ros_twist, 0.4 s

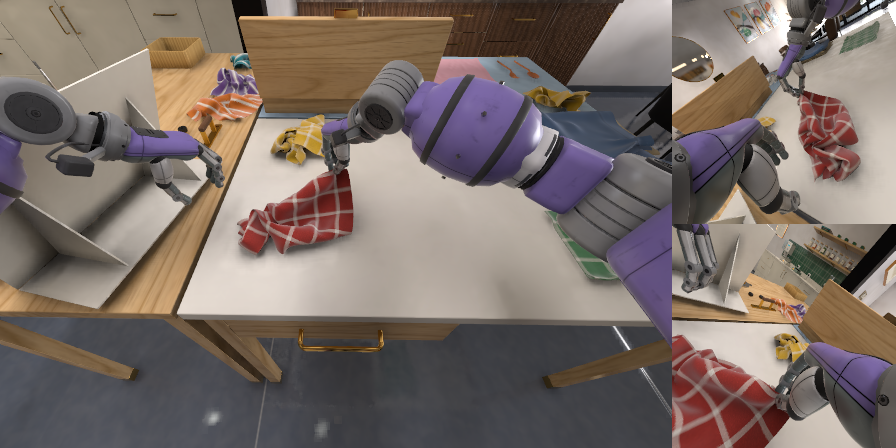R 625 -2 903, 6 3 -100, 85 52 7, 0, tips 16 44 122, 22 57 125, 4 54 124, -12 52 122. L 539 249 923, 6 -6 -100, -71 70 -9, 47, tips 15 -16 124, 21 -78 125, 4 -78 125, -13 -78 122. Base. Head 0 50. Camera 180 0 1249, 64 0 -77, 0 -100 0

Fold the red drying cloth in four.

right_twist: {linear: {x: -0.005, y: -0.013, z: 0.019}, angular: {x: 0.00, y: -0.01, z: -0.05}}
right_gripper: {position: 0.000}
right_thumb: {thumb_x: 0.000, thumb_y: 0.000, thumb_z: 0.000}
right_index: {index_x: 0.000, index_y: 0.000, index_z: 0.000}
right_middle: {middle_x: 0.000, middle_y: 0.000, middle_z: 0.000}
right_ring: {ring_x: 0.000, ring_y: 0.000, ring_z: 0.000}
left_twist: {linear: {x: 0.000, y: 0.000, z: 0.000}, angular: {x: 0.00, y: 0.00, z: 0.00}}
left_gripper: {position: 0.047}
left_thumb: {thumb_x: 0.000, thumb_y: 0.000, thumb_z: 0.000}
left_index: {index_x: 0.000, index_y: 0.000, index_z: 0.000}
left_middle: {middle_x: 0.000, middle_y: 0.000, middle_z: 0.000}
left_ring: {ring_x: 0.000, ring_y: 0.000, ring_z: 0.000}
cmd_vel: {linear: {x: 0.000, y: 0.000}, angular: {z: 0.000}}
head: {pan: 0.00, tilt: 0.00}
